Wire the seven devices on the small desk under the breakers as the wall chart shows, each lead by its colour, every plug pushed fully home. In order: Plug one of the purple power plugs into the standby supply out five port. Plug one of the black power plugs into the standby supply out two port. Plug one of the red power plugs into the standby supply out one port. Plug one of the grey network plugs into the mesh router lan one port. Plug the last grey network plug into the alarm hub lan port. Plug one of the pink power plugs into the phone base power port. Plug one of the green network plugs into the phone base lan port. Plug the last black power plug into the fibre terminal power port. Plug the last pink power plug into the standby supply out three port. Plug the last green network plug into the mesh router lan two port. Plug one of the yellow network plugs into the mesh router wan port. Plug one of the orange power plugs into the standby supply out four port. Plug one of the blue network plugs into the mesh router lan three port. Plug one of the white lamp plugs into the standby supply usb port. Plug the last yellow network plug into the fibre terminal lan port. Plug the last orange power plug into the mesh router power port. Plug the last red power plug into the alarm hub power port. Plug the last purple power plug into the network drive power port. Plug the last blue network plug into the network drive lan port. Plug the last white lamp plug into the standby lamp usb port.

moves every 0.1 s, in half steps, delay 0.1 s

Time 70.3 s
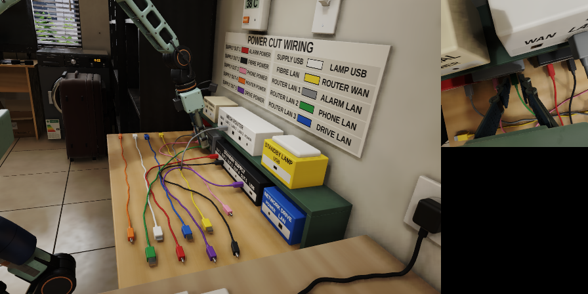C521 R492582486531594512536500407024e416458440

R496458499
R494428498500510500500
R494404498500524500500
R497396489498532499500
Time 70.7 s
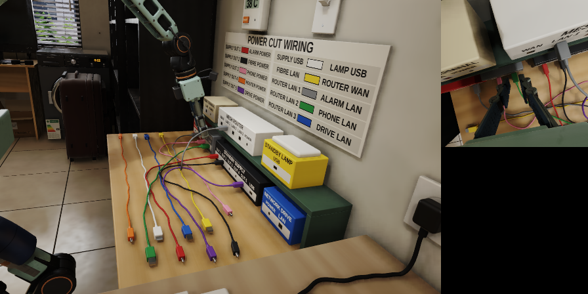C521 R491574486531594511532501405024e413454437

R500398471498534499500
R508422444500534500496
R516452415499534502500
R522480396498534501500
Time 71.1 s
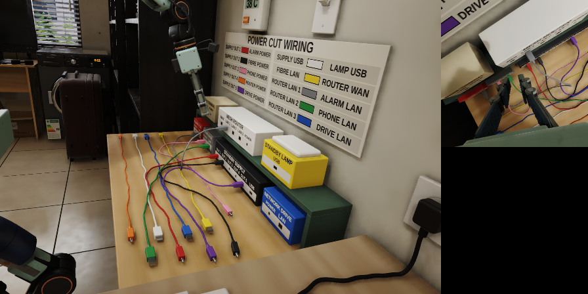C521 R492551477533594502505501400020e404446433

R523494390498534499500
R523500392500534500500
R525500393499534502500
R523500390498534501500
